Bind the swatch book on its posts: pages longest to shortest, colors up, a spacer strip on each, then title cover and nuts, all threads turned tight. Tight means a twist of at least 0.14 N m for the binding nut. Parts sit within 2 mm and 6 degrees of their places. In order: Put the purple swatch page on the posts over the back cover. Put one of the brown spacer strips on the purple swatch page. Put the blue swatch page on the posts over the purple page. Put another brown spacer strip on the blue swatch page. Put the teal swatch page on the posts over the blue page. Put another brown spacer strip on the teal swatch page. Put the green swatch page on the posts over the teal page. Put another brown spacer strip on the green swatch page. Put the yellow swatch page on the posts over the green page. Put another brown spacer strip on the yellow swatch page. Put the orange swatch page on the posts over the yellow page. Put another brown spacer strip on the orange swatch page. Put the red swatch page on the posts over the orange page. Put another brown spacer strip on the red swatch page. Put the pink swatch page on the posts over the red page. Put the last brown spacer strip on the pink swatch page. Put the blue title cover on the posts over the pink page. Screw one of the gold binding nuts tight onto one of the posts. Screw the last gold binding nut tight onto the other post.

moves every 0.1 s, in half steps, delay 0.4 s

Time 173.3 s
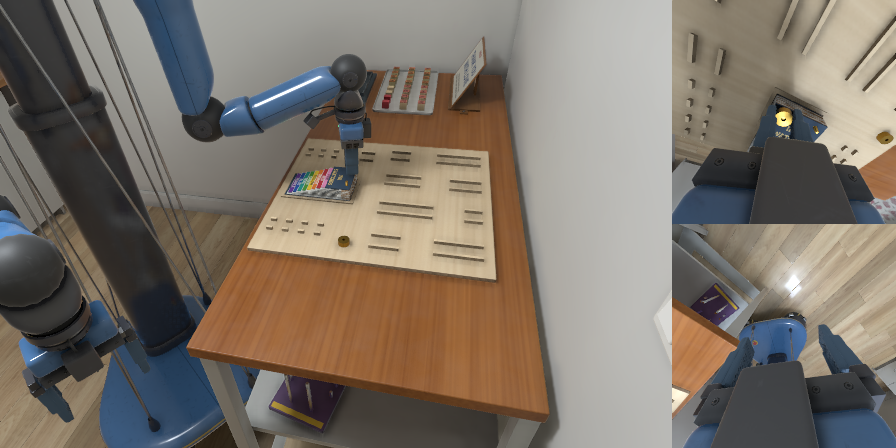C539 R412634333500600500425500434094e354598384 L500641476500600500486500401023e422601470

L500500500502608500500
L500500500502610500500
L500500500500610500500
L500500502500608500500
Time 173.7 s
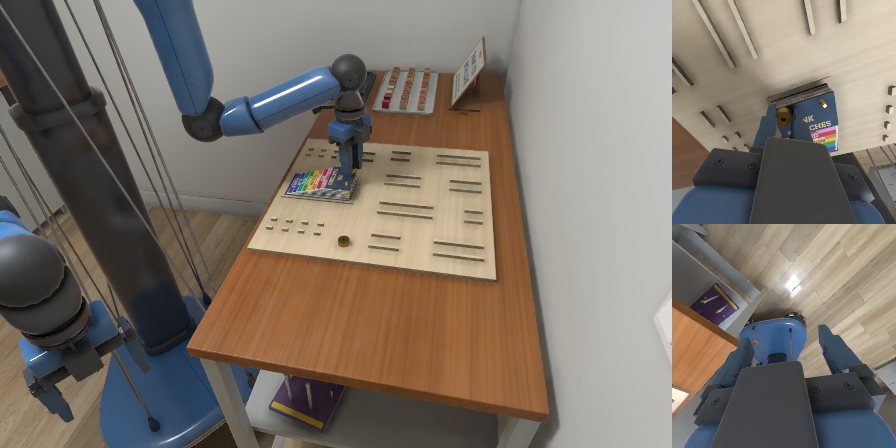C539 R412634333500600500425500434094e354598384 L499641476500600500418500443023e422601470

L500500502500608500500
L500500500500606500500
L500500500500600500500
L500500500500590500511
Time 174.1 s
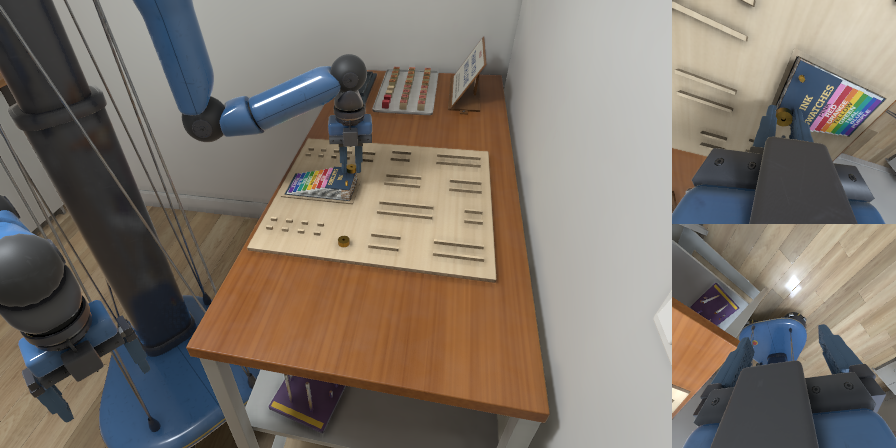C539 R411634333500600500425500434094e354598384 L499641476500600500402500522023e422601470

L500500500500568500500
L500500500500542500500
L500500500500506500500
L500500500500474500500
